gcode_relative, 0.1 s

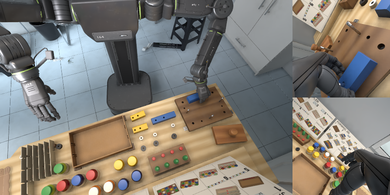R 522 -180 362, 0 0 -100, 97 26 0, 81, tips 13 -10 103, 18 89 104, 3 90 105, -11 90 102, -24 88 86. L 378 472 4, -14 22 -97, -98 -19 10, 37, tips 13 -3 104, 19 -59 104, 6 -46 107, -9 -36 47, -18 -35 43. Base. Camera 759 122 845, -44 3 -90, 8 100 -1

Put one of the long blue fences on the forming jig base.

T2 G91 G1 X-0.2 Y0.7 Z0.3 A0.0 B0.0 C0.0 S21.5
